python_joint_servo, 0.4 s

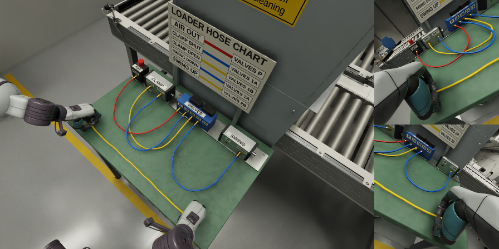R joints 86 74 -87 129 32 -61 73, 586 -299 858, 0 0 -100, 100 -2 0, 0, tips 25 47 132, 28 67 134, 8 54 91. L joints 98 73 -100 128 32 -59 77, 590 295 857, 0 -1 -100, -100 -2 0, 0, tips 25 -48 132, 28 -66 133, 9 -54 90. Torso joints 470. Base. Camera 461 -324 1746, 42 29 -86, 65 -76 6
right.servo_j([1.500, 1.283, -1.521, 2.250, 0.558, -1.063, 1.272])
right.gripper.move(0.000)
right.move_thumb(0.025, 0.047, 0.132)
right.move_index(0.028, 0.067, 0.134)
right.move_middle(0.008, 0.054, 0.091)
left.servo_j([1.707, 1.268, -1.750, 2.242, 0.556, -1.027, 1.338])
left.gripper.move(0.000)
left.move_thumb(0.025, -0.048, 0.132)
left.move_index(0.028, -0.066, 0.133)
left.move_middle(0.009, -0.054, 0.090)
torso.move(0.470)
base.move(0.000, 0.000, 0.000)

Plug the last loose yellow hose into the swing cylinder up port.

right.servo_j([1.554, 1.292, -1.548, 2.266, 0.589, -1.073, 1.262])
right.gripper.move(0.001)
right.move_thumb(0.027, 0.065, 0.123)
right.move_index(0.031, 0.052, 0.126)
right.move_middle(0.009, 0.053, 0.085)
left.servo_j([1.729, 1.276, -1.737, 2.260, 0.592, -1.046, 1.315])
left.move_thumb(0.026, -0.062, 0.126)
left.move_index(0.031, -0.054, 0.128)
left.move_middle(0.009, -0.054, 0.084)
